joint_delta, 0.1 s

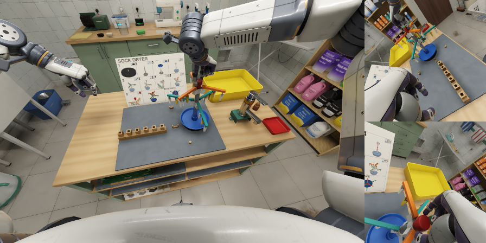R joints 123 19 -116 95 84 -84 106, 593 -92 294, 0 0 -100, 82 -57 0, 22, tips 15 21 124, 15 73 125, 6 44 74, -10 40 65, -22 40 58. L joints 86 65 -69 80 119 -90 -61, 537 364 282, 0 0 -100, -17 99 0, 14, tips 15 -26 124, 15 -67 125, 6 -43 74, -10 -41 66, -21 -39 60. Torso joints 711. Camera 125 -3 596, 63 -2 -78, -4 -100 0

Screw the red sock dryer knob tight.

R496590515564453647269501t500500500i500499500m500500500r500500501l501500501 L501500500500500499501499t500500500i500500500m500500500r500500500l500500499 T499
